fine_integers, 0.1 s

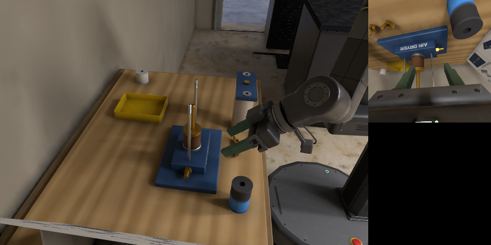R 522 372 948, 71 -16 -68, 22 98 0, 65. Base. Camera 591 883 1408, 6 -78 -62, -100 -8 0
52177,37223,94818,2585,23088,-1154,6451,0,0,0

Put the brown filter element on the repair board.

54748,32959,93647,2595,23083,-1161,6451,-12,-14,0
